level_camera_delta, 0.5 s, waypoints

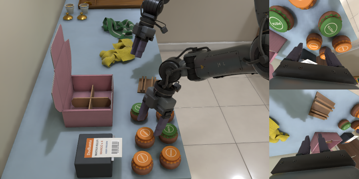R 13 615 1001, -32 87 -37, 49 -18 -85, 30. L 56 665 629, -30 93 -23, 60 0 -80, 76. Base. Camera 754, 1 63 77, 100 -1 0

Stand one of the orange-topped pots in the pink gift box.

R500500500 L492533494500500500500 B500500500
